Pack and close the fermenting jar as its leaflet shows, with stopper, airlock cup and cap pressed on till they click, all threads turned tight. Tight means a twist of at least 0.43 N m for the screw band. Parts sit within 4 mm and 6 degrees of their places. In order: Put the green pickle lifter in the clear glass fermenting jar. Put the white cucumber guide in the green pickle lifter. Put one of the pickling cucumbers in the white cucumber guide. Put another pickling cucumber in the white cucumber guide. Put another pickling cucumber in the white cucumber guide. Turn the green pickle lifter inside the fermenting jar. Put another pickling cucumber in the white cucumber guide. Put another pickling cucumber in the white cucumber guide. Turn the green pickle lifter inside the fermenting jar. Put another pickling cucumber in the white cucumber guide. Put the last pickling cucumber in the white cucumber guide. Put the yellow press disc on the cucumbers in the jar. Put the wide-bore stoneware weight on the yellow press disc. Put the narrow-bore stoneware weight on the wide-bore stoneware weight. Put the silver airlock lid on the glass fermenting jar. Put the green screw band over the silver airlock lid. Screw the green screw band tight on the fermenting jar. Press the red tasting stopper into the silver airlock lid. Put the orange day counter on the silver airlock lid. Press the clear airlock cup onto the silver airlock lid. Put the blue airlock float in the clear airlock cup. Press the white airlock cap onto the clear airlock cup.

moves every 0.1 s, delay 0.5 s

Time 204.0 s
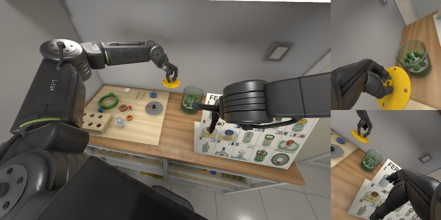C550 R543580307500600500540500591080t513490603i518589604m503590605r489590602l476588586e594503253 L515592383500600500419500442014t512475604i520450606m506448606r491464547l482465543e434538328 E524549

L522525491t503480493i498510496m500509496
L508520495t503479493i498511496m500510496
L502512497t503482494i498509497m500508497
Lt503485495i498508497m499507497
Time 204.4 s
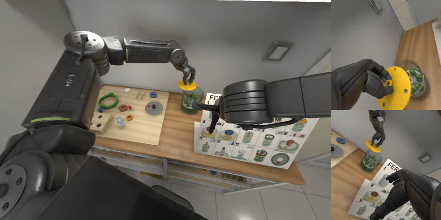C550 R543580307500600500540500591080t513490603i518589604m503590605r489590602l476588586e594503253 L535593376500600500418500442014t512476604i521450606m505448605r491464547l482465543e450536330 E524549

Lm499507497
Lt502486496i498508497
hold
hold
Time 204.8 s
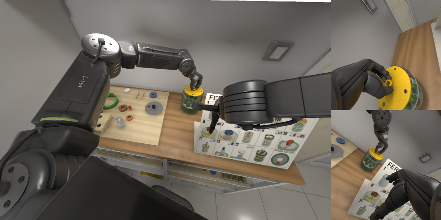C550 R543580307500600500540500591080t513490603i518589604m503590605r489590602l476588586e594503253 L541599374500600500418500442013t512475604i521451605m506448605r491464547l482465543e455538331 E524549

hold
L499499499
L498499499t502484495
hold
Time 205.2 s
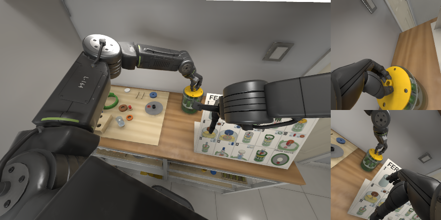C550 R543580307500600500540500591080t513490603i518589604m503590605r489590602l476588586e594503253 L541600374500600500418500442014t512476604i520450606m505448605r491464547l482465543e455538331 E524549

hold
hold
hold
L500502498503500499500
L500505497505500499500
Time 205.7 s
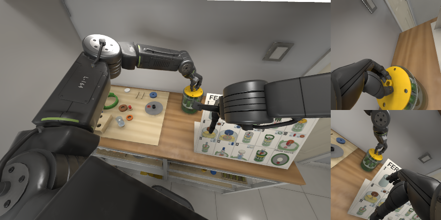C550 R543580307500600500540500591080t513490603i518589604m503590605r489590602l476588586e594503253 L541600374500600500418500442014t512476604i520450605m505448605r491464547l482465543e455538331 E524549

L501509497
L500511497503500499500
hold
L500505498
hold
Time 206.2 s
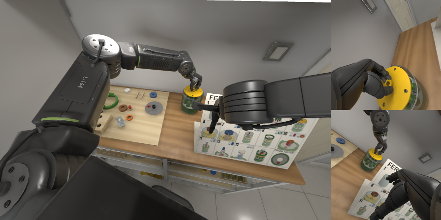C550 R543580307500600500540500591080t513490603i518589604m503590605r489590602l476588586e594503253 L541600374501600501418501442014t512476604i520450605m505448605r491464547l482465543e455538331 E524549

hold
hold
L500506499
L500513499
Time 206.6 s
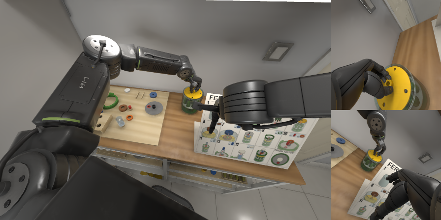C550 R543580307500600500540500591080t513490603i518589604m503590605r489590602l476588586e594503253 L541603374502600504418504442014t512476604i520450605m505448605r491464547l482465543e455538331 E524549

L500519499
L500520498
L499519498
L499515498
hold
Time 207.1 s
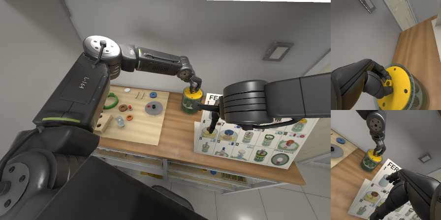C550 R543580307500600500540500591080t513490603i518589604m503590605r489590602l476588586e594503253 L541604374502600505418504442014t512476604i520450605m505448605r491464547l482465543e455539331 E524549

L500505499
hold
hold
Lt503483495i498509497m500508497
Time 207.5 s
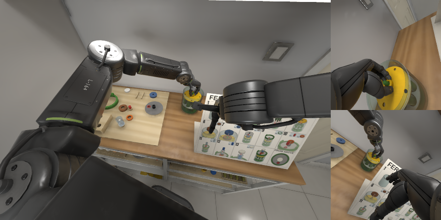C550 R543580307500600500540500591080t513490603i518589604m503590605r489590602l476588586e594503253 L541611374502600504418504442014t512476604i520450605m505448605r491464547l482465543e456543332 E524549

Lt503480493i498510496m500509496
Lt503484495i498508497m500507497
Lt501495499i500503499m500502499
Lt500501500i500499500m500499500
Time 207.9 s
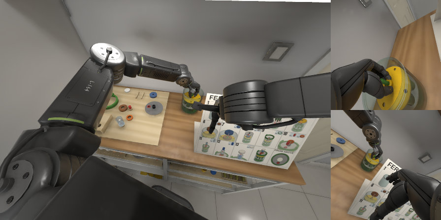C550 R543580307500600500540500591080t513490603i518589604m503590605r489590602l476588586e594503253 L541612374502600505418504442014t512476604i520450605m505448605r491464547l482465543e456543332 E524549

Lt500502500i500499500m500499500
Lt500502500i500498500m500498500
Lt500502500i500497500m500497500
Lt500505500i500492500m499494500r500501501l500500501
Lt501506500i500490500m500494500r500500503l500501503
Lt501506500i500490500m500496500r500502505l500501502
